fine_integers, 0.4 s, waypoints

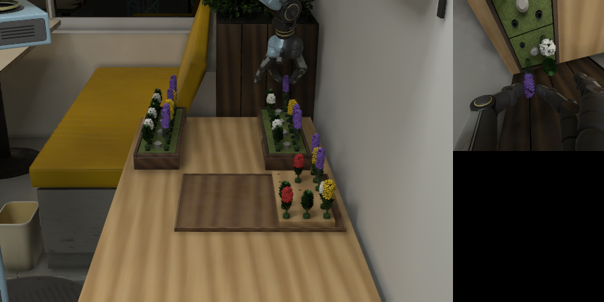R 982 -27 171, 25 26 -93, -66 75 3, 20, tips 0 -22 175, 30 96 176, 0 21 178, -30 94 176. Base. Camera -223 -1707 780, 46 80 -39, 87 -50 0
98155,-2687,17110,-9727,26243,2185,1960,0,-2155,17531,3034,9562,17585,0,2135,17788,-3034,9438,17630,0,0,0

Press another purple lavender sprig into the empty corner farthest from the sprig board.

98186,-2562,16013,-9728,26245,2187,425,0,-1368,17218,3034,9523,17603,0,600,17265,-3034,9410,17642,25,0,4
